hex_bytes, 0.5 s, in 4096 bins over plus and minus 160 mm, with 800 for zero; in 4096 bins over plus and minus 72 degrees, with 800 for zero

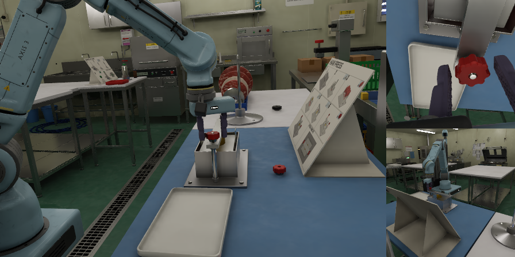R 9 227 756, 0 100 0, 98 0 18, 45. Camera 364, -2 27 96, 100 8 0

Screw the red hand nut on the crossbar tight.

75787480480780127B611
